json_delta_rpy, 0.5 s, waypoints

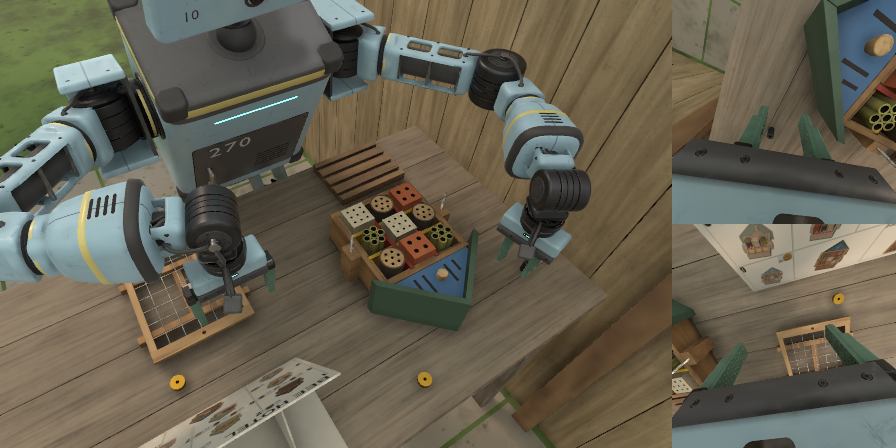R 437 -182 1000, 0 0 -100, 0 -100 0, 110. L 599 330 934, -1 -1 -100, -97 -23 1, 44. Base. Camera 827 -246 1651, -53 35 -77, 52 85 2

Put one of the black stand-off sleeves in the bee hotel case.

{"right": {"position": {"x": -0.3, "y": -0.1, "z": -0.2}}, "left": {"position": {"x": -14.7, "y": 104.1, "z": -66.0}, "rotation": {"roll": 0.2, "pitch": 0.1, "yaw": 10.3}}, "base": {"forward": -0.1, "left": 0.0, "turn_left": 0.0}}
